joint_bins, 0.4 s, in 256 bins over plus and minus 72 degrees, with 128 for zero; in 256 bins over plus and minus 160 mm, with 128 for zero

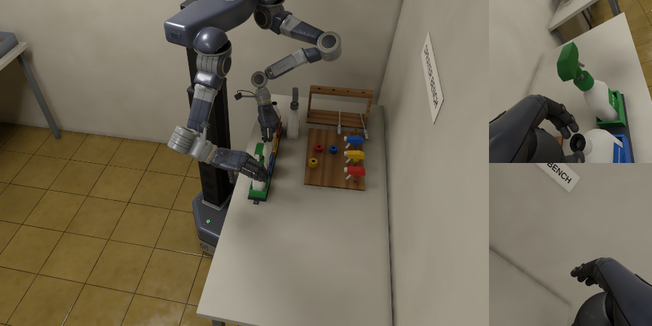R joints 86 43 -22 91 80 -99 -49, 383 -502 411, 39 15 -91, 85 31 42, 96, tips 15 -12 123, 21 106 124, 4 106 125, -13 107 122, -28 104 102. L joints -13 78 -125 115 22 -74 110, 233 -101 204, 1 -1 -100, -73 68 -1, 24, tips 15 -27 124, 24 -67 125, 6 -65 124, -10 -42 56, -22 -41 51. Torso joints 698. Base. Camera 821 -1241 1331, -37 60 -71, 87 50 -3

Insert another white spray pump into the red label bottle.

128 128 128 128 128 128 128 255 128 128 128 128 128 128 128 128 128 128 128 128 128 128 128 138 133 127 133 135 122 132 96 128 131 128 128 125 128 128 124 128 128 129 134 128 129 132 129 128 128 128
